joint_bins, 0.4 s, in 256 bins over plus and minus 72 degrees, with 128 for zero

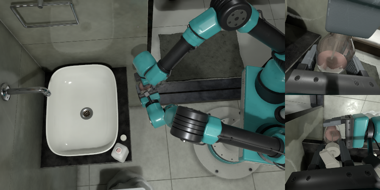R joints -21 49 97 -28 44 -167, 648 -51 882, 0 0 -100, -50 86 0, 33. L joints -8 66 114 -50 -65 -10, 650 -58 795, 48 -87 -13, -88 -48 1, 66. Camera 576 433 2077, 6 -32 -94, -99 -15 -1

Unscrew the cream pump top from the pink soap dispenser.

128 128 128 128 128 128 77 128 128 128 128 128 128 166
